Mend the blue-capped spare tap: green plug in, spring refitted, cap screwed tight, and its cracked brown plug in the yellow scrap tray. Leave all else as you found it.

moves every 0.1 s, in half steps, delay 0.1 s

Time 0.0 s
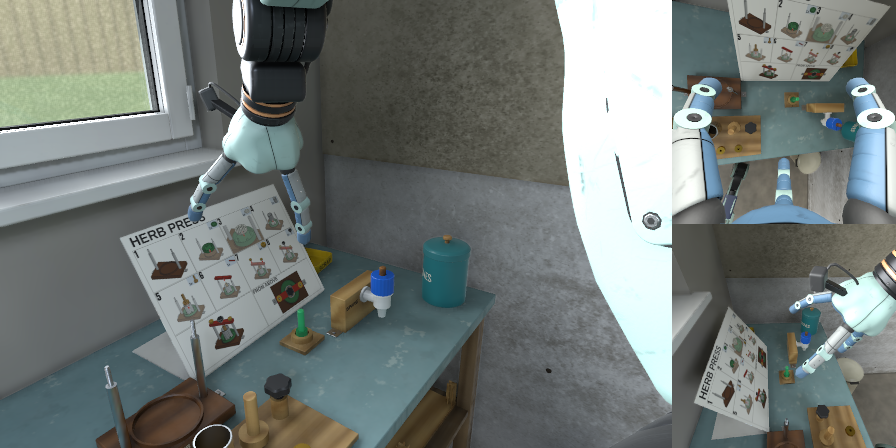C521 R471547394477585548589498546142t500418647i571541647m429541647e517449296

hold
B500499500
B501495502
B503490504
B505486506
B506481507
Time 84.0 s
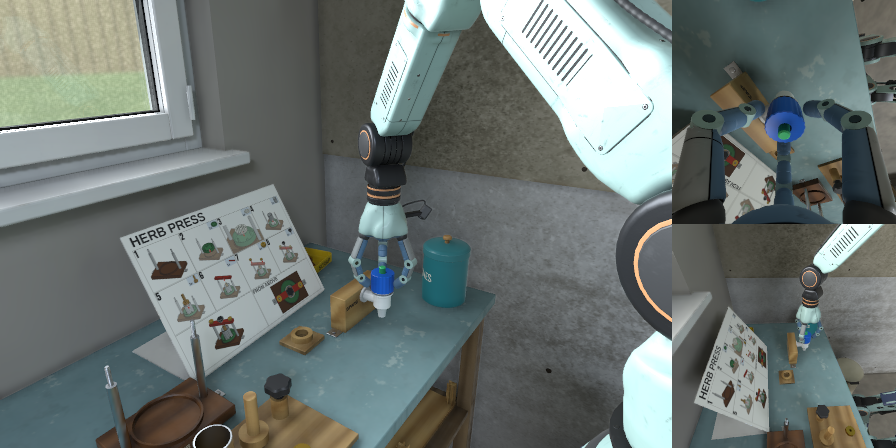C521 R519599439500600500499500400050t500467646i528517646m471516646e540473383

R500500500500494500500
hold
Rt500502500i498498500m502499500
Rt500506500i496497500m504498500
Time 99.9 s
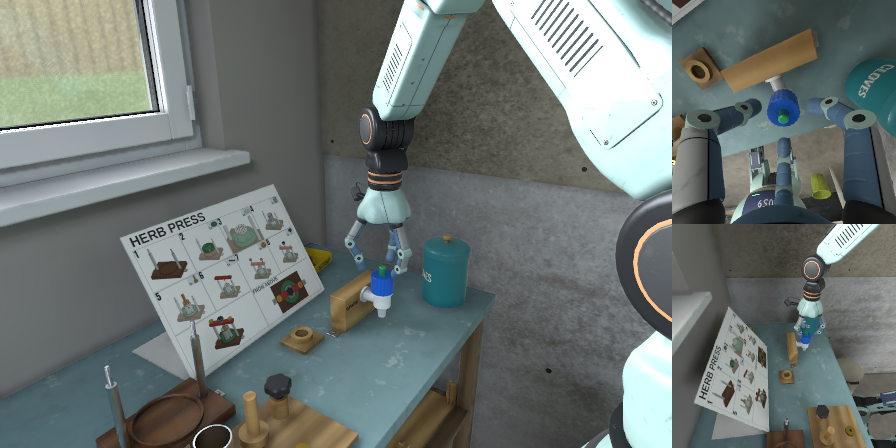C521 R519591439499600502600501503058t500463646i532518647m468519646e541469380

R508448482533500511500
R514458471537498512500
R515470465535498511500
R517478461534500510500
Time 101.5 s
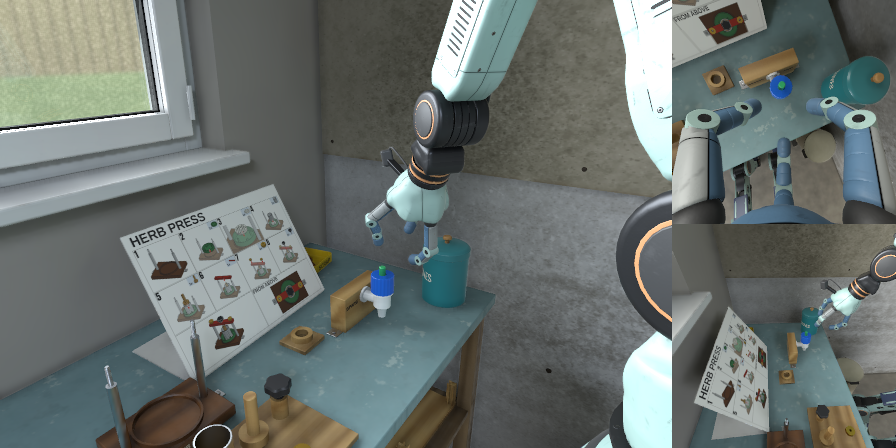C521 R525575425484587547599514508058t500463646i532518647m468519646e553449350

hold
hold
hold
hold
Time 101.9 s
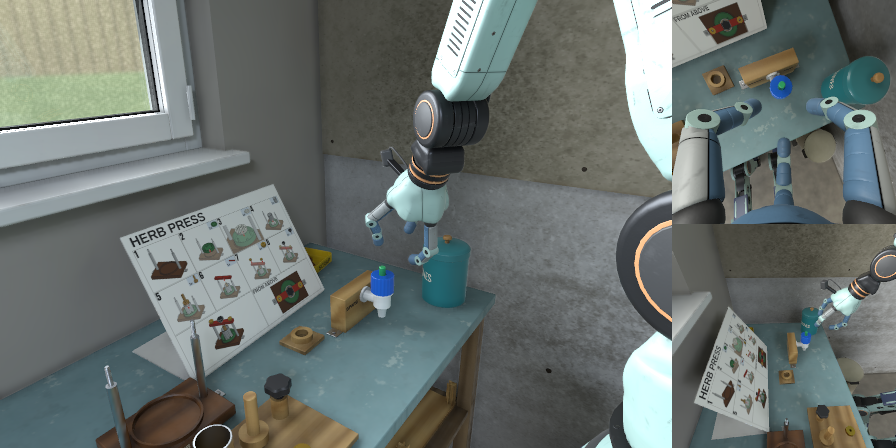C521 R525575425484587547599514508058t500463646i532518647m468519646e553449350

done
